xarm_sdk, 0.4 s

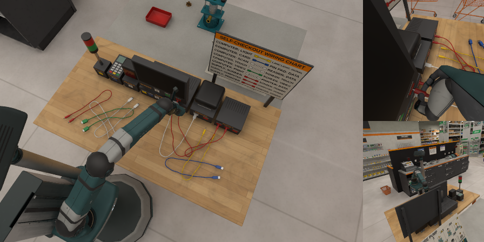R 211 709 975, -48 52 -71, 80 -7 -60, 1, tips 19 33 107, 19 53 109, 6 45 62. Base. Camera 454 261 2088, -15 31 -94, 91 42 0
arm.set_servo_cartesian([211.1, 708.9, 975.0, -139.8, -22.6, 67.3])
arm.set_gripper_position(9)
arm.move_thumb(18.7, 33.3, 107.3)
arm.move_index(18.8, 53.2, 108.8)
arm.move_middle(6.4, 45.2, 62.2)
base.move(0.0, 0.0, 0.0)

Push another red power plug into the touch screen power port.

arm.set_servo_cartesian([211.1, 712.2, 975.8, -139.9, -22.6, 67.8])
arm.set_gripper_position(1)
arm.move_thumb(21.7, 55.3, 93.3)
arm.move_index(23.8, 32.2, 92.8)
arm.move_middle(6.4, 44.5, 62.8)
